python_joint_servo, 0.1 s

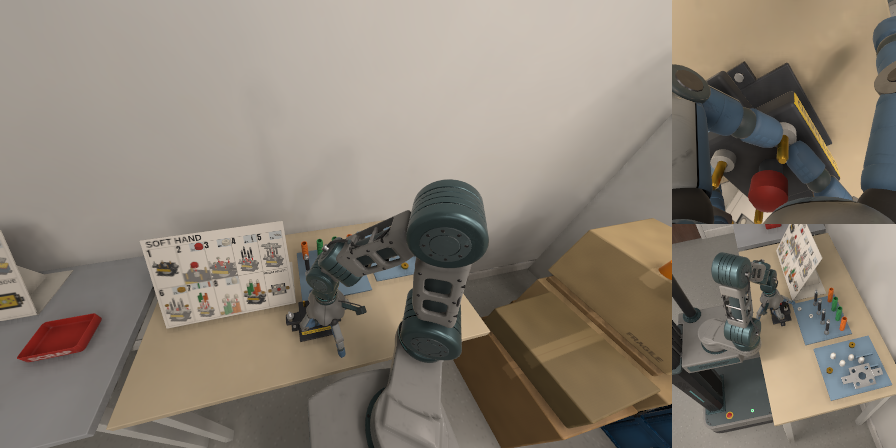R joints 32 -90 3 142 1 33 -50, 339 123 62, 3 1 -100, -31 95 0, 10, tips 0 -15 127, 98 0 156, 0 15 127, -109 0 150. Torso joints 587. Base. Camera 22 149 747, 74 -13 -67, -17 -99 0
arm.servo_j([0.551, -1.572, 0.059, 2.481, 0.026, 0.572, -0.878])
arm.gripper.move(0.010)
arm.move_thumb(0.000, -0.015, 0.127)
arm.move_index(0.098, 0.000, 0.156)
arm.move_middle(0.000, 0.015, 0.127)
arm.move_ring(-0.109, 0.000, 0.150)
torso.move(0.587)
base.move(0.000, 0.000, 0.000)

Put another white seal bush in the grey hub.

arm.servo_j([0.551, -1.572, 0.060, 2.482, 0.026, 0.570, -0.878])
arm.gripper.move(0.023)
arm.move_thumb(0.000, -0.023, 0.127)
arm.move_index(0.104, 0.000, 0.152)
arm.move_middle(0.000, 0.023, 0.127)
arm.move_ring(-0.112, 0.000, 0.148)
